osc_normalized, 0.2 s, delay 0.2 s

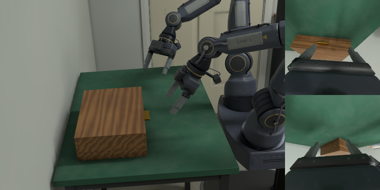R 432 -158 102, 42 48 -77, -75 66 0, 90. L 398 193 131, 57 0 -82, -1 100 0, 110. Base. Camera 508 1301 734, -1 -89 -46, -100 4 -6

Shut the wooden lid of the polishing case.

done
